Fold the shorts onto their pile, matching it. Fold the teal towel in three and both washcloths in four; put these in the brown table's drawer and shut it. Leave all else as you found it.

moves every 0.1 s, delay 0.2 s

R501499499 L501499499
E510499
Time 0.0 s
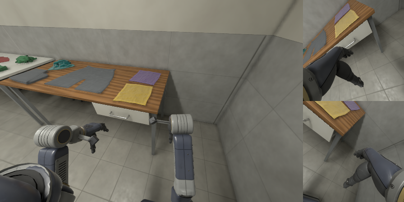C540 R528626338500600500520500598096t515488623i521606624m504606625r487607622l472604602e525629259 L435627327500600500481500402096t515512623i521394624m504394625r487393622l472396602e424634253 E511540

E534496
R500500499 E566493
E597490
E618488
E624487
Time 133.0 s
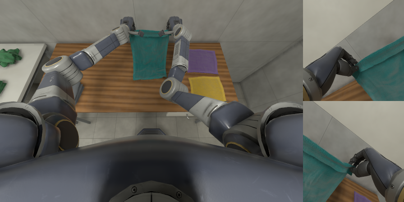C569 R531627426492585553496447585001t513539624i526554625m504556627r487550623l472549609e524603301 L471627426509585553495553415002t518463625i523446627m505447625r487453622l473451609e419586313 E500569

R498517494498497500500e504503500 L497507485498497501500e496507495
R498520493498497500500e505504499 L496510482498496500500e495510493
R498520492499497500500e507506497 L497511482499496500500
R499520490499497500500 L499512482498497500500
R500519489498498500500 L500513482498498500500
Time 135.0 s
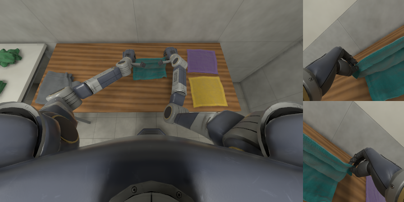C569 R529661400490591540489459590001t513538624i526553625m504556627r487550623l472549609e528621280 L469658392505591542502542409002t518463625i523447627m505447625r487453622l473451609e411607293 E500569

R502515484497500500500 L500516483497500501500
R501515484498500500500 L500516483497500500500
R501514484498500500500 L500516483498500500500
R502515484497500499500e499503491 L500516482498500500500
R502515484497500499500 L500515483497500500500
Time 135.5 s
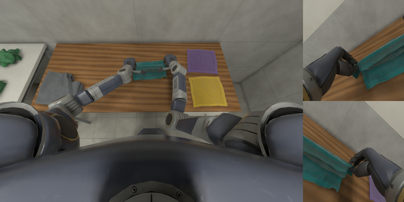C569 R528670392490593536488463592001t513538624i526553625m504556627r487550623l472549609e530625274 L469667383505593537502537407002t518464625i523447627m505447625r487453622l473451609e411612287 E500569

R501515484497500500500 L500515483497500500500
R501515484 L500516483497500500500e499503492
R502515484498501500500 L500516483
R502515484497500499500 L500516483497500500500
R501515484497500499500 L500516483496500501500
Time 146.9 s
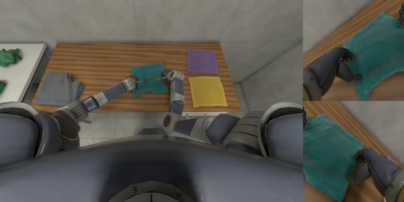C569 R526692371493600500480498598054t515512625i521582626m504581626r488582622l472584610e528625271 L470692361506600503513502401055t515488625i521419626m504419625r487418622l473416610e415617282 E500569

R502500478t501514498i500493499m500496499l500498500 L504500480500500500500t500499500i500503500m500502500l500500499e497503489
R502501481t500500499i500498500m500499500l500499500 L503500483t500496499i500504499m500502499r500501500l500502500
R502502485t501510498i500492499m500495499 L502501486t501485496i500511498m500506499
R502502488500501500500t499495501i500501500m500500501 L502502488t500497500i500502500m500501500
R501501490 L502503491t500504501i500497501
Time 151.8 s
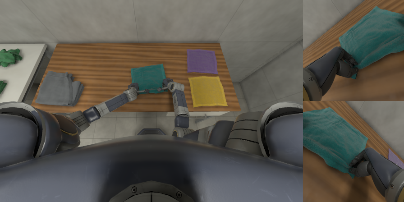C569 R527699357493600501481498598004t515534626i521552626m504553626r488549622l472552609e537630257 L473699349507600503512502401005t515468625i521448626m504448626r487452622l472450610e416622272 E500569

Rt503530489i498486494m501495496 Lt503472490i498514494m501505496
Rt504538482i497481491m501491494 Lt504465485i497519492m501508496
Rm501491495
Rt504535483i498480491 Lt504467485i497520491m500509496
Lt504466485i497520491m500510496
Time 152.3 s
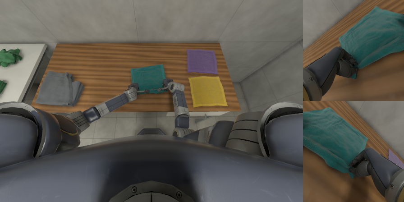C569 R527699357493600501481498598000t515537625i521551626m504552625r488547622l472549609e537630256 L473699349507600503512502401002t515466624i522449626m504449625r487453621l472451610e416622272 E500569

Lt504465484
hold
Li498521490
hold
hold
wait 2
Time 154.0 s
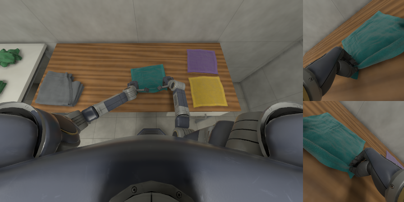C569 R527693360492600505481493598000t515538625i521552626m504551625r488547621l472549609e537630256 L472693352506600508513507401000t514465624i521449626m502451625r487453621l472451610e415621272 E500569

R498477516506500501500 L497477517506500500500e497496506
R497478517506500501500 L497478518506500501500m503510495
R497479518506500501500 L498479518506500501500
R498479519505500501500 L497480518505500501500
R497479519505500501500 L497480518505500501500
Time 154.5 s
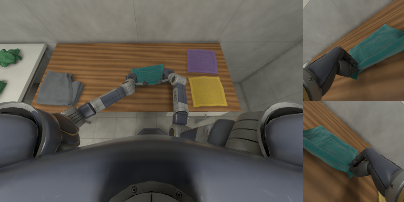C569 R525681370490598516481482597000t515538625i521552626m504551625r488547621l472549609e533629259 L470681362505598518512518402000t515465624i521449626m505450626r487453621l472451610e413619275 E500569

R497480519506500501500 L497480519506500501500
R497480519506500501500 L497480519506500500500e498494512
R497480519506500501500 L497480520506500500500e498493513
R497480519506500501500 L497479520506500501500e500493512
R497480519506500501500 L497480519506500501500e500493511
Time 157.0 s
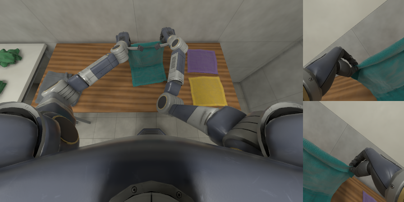C569 R519633412483585549483448584000t515538625i521552626m504552625r488547621l472549609e521612289 L464633403501586551511551415000t516464624i521449626m508450626r487453621l472451610e410602297 E500569

hold
hold
hold
hold
hold
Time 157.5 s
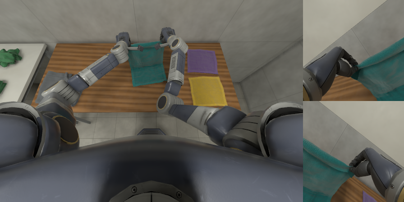C569 R519633411483585549483448584000t515538625i521552626m504552625r488547621l472549609e521612289 L464633403501586551511551415000t516464624i521449626m508450626r487453621l472451610e410602297 E500569

hold
hold
hold
hold
hold
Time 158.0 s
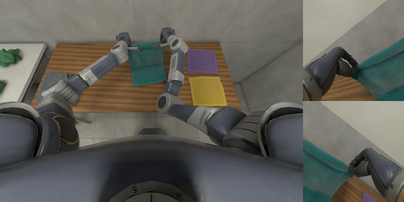C569 R519633411483585549483448584000t515538625i521552626m504552625r488547621l472549609e521612289 L464633403501586551511551415000t516464624i521449626m508450626r487453621l472451610e410602297 E500569

hold
hold
hold
hold
hold
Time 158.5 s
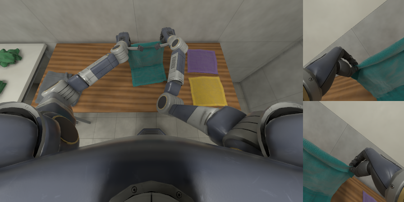C569 R519633411483585549483448584000t515538625i521552626m504552625r488547621l472549609e521612289 L464633403501586551511551415000t516464624i521449626m508450626r487453621l472451610e410602297 E500569

hold
hold
hold
hold
hold
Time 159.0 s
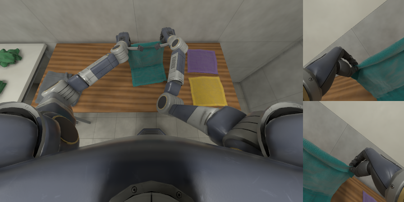C569 R519633411483585549483448584000t515538625i521552626m504552625r488547621l472549609e521612289 L464633403501586551511551415000t516464624i521449626m508450626r487453621l472451610e410602297 E500569

hold
hold
hold
hold
hold
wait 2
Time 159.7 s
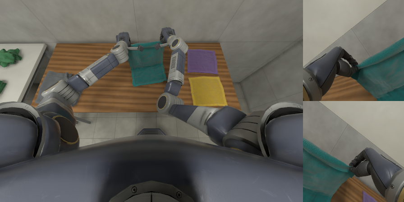C569 R519633411483585549483448584000t515538625i521552626m504552625r488547621l472549609e521612289 L464633403501586551511551415000t516464624i521449626m508450626r487453621l472451610e410602297 E500569

R501495497 L501495498
R501491496 L501491496
R501488494 L501488494e496494502
R501486493 L501486493
R502489495 L501488495
R502492497 L501492496
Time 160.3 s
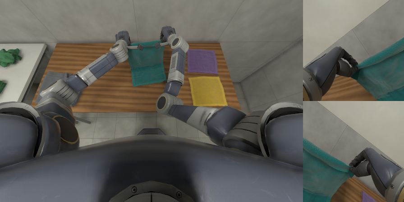C569 R519630410483585549483448584000t515538625i521552626m504552625r488547621l472549609e520612288 L464630402501586551511551415000t516464624i521449626m508450626r487453621l472451610e409601297 E500569

R501496498 L501496498
R501498498
hold
hold
hold
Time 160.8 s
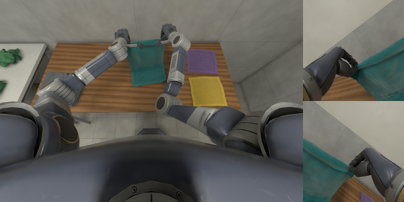C569 R519626409483585549483448584000t515538625i521552626m504552625r488547621l472549609e519612288 L464627401501586551511551415000t516464624i521449626m508450626r487453621l472451610e408600297 E500569

hold
R501504495499500500500 L502503494
R502509490 L502508489499500500500
R503512485499500500500 L503512485
R504514482498500500500 L504515482498500500500
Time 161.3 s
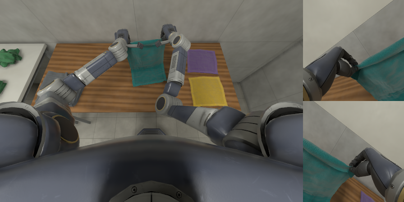C569 R519627408483586549483449584000t515538625i521552626m504552625r488547621l472549609e519613288 L464627400501586551511551415000t516464624i521449626m508450626r487453621l472451610e408600297 E500569

R504517480497500500500 L504517481497500500500e499508492
R504517481497500499500 L504517481497500500500e499507491
R504517482498500499500 L503517481498500500500e500509490
R503518481498500500500 L503518481498500500500e500509489
R503518481497500500500 L504517481497500500500
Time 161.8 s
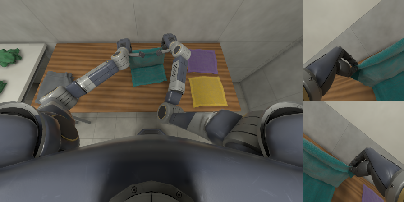C569 R521636399484588545483453586000t515538625i521552626m504552625r488547621l472549609e521618280 L466636391501588548511547413000t516464624i521449626m508450626r487453621l472451610e408605291 E500569

R504517481497500499500 L504516481497500500500
R504517481498500499500e505507485 L504518481497500499500
R504517481498500500500 L503517482498500499500
R503517481497500500500 L503517481497500500500
R503518482496500499500 L504517481496500500500
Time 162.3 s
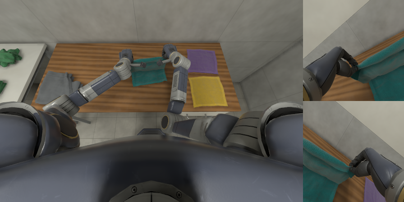C569 R522646389485590541483457588000t515538625i521552626m504552625r488547621l472549609e525624270 L467646381502590543511543410000t516464624i521449626m508450626r487453621l472451610e408611284 E500569

R503517482496500499500 L503517482496500500500
R504517482496500499500 L503517482496500500500e500504492
R504518481496500499500 L503517482496500499500e500503493
R503518481496500499500 L504517482496500499500
R503517482496500499500 L503518481496500500500
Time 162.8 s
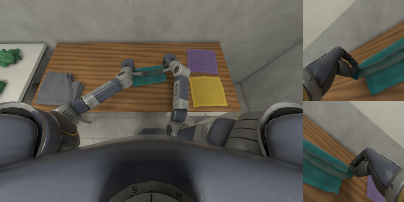C569 R524656379486593535482463591000t515538625i521552626m504552625r488547621l472549609e530628262 L469656371502593537511537408000t515464624i521449626m508450626r487453621l472451610e409615278 E500569

R504517482496500500500 L503518481495500500500
R503517481495500500500 L503517482495500500500
R503518481495500499500 L503517482496500500500
R503518482496500499500 L503518482496500499500
R503518482496500499500 L503518481496500499500e500502494
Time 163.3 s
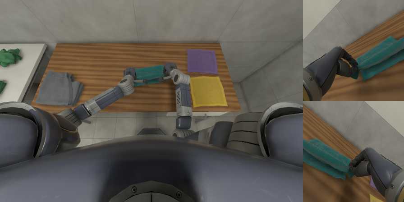C569 R526666369487595527482471594000t515538625i521552626m504552625r488547621l472549609e538631254 L471667361503596529511529405000t515465624i521449626m508450626r487453621l472451610e409618272 E500569

R503517482495500499500 L503517481495500500500
R504517482494500499500 L503517482494500500500
R503518482494499499500 L504518482493500499500
R503518481494499499500 L503517482493500499500
R503517481493500499500 L503517482493500499500
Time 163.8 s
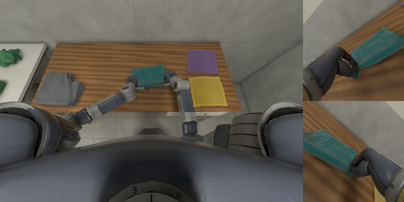C569 R527677360489598518482480596000t515538625i521552626m504552625r488547621l472549609e548632248 L472677351504598521512520403000t515465624i521449626m508450626r487453621l472451610e410619268 E500569

R503517482493500499500 L503517483494500499500
R502516484494500499500 L503516484494500499500
R502513486495500499500 L502513486495500500500
R502510489496500499500 L502510489496500500500
R502507491 L501507492497500500500
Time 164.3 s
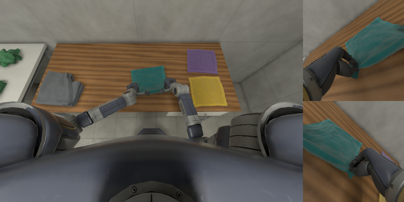C569 R529687350491599506481492598000t515538625i521552626m504551625r488547621l472549609e555632245 L474687341506599508512508401000t515465625i521449626m508450626r487453621l472451610e410620266 E500569

R501504495499500499500 L501503495
hold
R500499499
hold
hold
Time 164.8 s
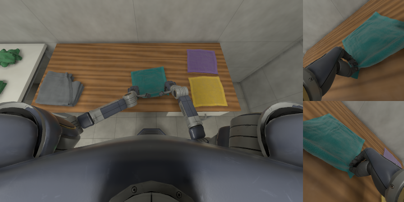C569 R529690346493600502481496598000t515538625i521552626m504551625r488547621l472549609e558632244 L474690338506600504512503401000t515465625i521449626m508450626r487453621l472451610e411621266 E500569

hold
L500500499
hold
R500500497499500500500 L500500497499500499500
R500502495496500500500 L501501495496500499500
R501504494493500499500 L501504494493500499500
R501506494491500498500 L501506494491500499500
R502507495490500498500 L500507495490500499500
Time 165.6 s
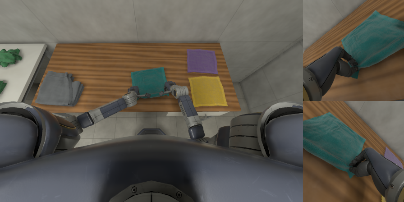C569 R529691345493600498481501598000t515538625i521552626m504551625r488547621l472549609e557632245 L475691337507600500512499401000t515465625i521449626m508450626r487453621l472451610e411620266 E500569

R500508497490500498500e464498513 L500509497490500499500e502498512
R500509500e473498510 L500510500
R499511502502500500500e495499501 L499510503502500500500
R500510503508500500500 L500509503507500501500
R500506501510500500500 L501506501509500503500
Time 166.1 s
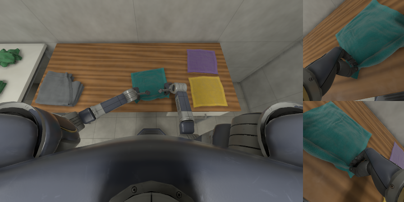C569 R530696343496599484481515597000t515538625i521552626m504551625r488547621l472549609e544632249 L475696335509599486512485402000t515465625i521449626m508450626r487453621l472451610e412620270 E500569

R501504499509500499500 L501504499509500505500
R500502499509500498500 L500503499508500505500
R500501499507500498500 L500502499506500504500
R500501499505500499500 L500501499504500503500
R500501499504500499500 L500501499503500503500
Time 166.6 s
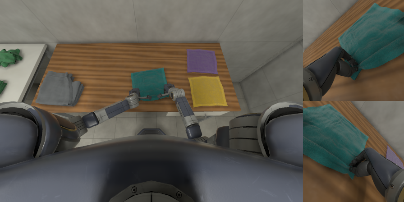C569 R529699345498600501481498598000t515538625i521552626m504551625r488547621l472549609e555632246 L475699337502600502512501401000t515465625i521449626m508450626r487453621l472451610e415623267 E500569

hold
hold
hold
R500501499t504529487i499483493m500495497r499503501l499503501 Lt503470487i498517492m497508495r500497501l499498500
Rt502509496i500500499m500507500r499511501l498512502 L499501499t501489495i500498500m497495499r499488502l498492501
Rt501485500i502518500m500517500r498529502l499524501 Lt500511500i500481500m497478500r499478501l499474501
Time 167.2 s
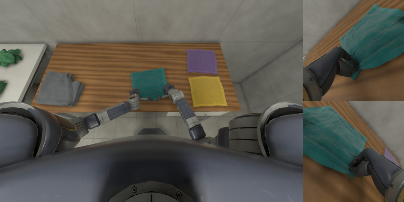C569 R529699345499600506481494598000t515538625i521552626m504551625r488547621l472549609e560632245 L475699337499600505512505401000t515465624i521449626m508450626r487453621l472451610e416623266 E500569

Rt502476501i504524500m500521501r499530501l501525500 L499501499t500521501i500477500m499476501r500476500l501472500
Rt501473500i502524498m500517500r501520499 Lt500525501i499478499m499481500r501484499
Rt501478499m500512500l502508499 Lt500521499i499481497m499486498r501491499l501491498
Rt501484498i500505499l501505499 Lt500514498i500492498r501493499l501497499
Lt500509499i500499500m500497500
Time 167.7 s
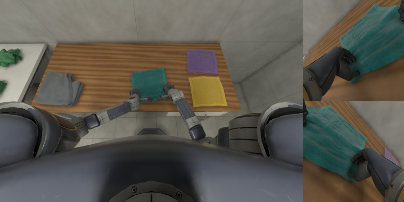C569 R529699345499600506481494598041t515519624i521576625m504573625r487577623l472576610e560632245 L475699336499600505512505401041t515482625i521425626m504426626r487427622l472422610e416623266 E500569

R500500498i500498500 Lt500502500i500501501r500499500l500502500
Rt500509501i500496500m500497500r500496500l500496499 Lt501486500i500506501m500503500r500503500l500503500
Rt501525499i500490499m500494499 Lt502472497i500511499m500505499
Rt502537494i500485498m500491498 Lt503464493i500516498m500508498
Rt502532493i500486498m500492498r500497500l500498500 Lt501476494m500508499r500504500l500504500
